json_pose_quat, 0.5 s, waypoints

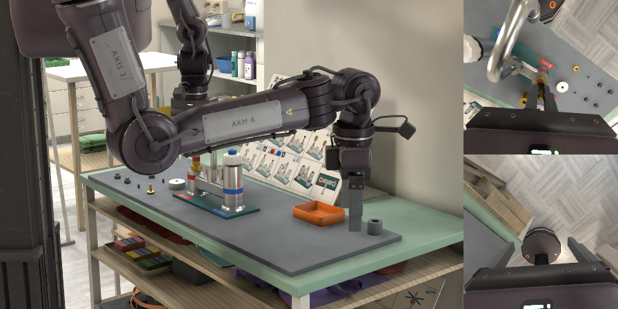R 477 -36 178, 0 0 -100, 0 -100 0, 110. L 159 564 145, 0 0 -100, -92 40 0, 11. Base. Camera 335 -1282 608, -5 97 -25, 100 4 -2
{"right": {"position": [0.477, -0.036, 0.178], "rotation": [0.001, 1.000, 0.000, -0.001], "gripper": 0.110}, "left": {"position": [0.159, 0.564, 0.145], "rotation": [0.001, 0.546, -0.838, -0.002], "gripper": 0.011}, "base": [0.000, 0.000, 0.000]}

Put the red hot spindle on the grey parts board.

{"right": {"position": [0.477, -0.037, 0.178], "rotation": [0.001, 1.000, 0.000, 0.000]}, "left": {"position": [0.195, 0.570, 0.178], "rotation": [0.000, 0.196, -0.981, -0.001], "gripper": 0.000}}
